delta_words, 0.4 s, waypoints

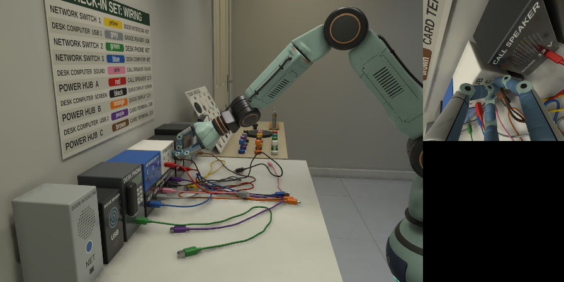R -114 271 1031, -85 52 5, 52 85 -4, 0, tips 0 5 138, 9 3 144, -10 -3 143. Base. Camera 381, 0 22 98, 100 1 0

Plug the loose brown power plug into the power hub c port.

R left 7 down 1 tipaway 0 open 4t500485509i502503503m505505504 B500500500
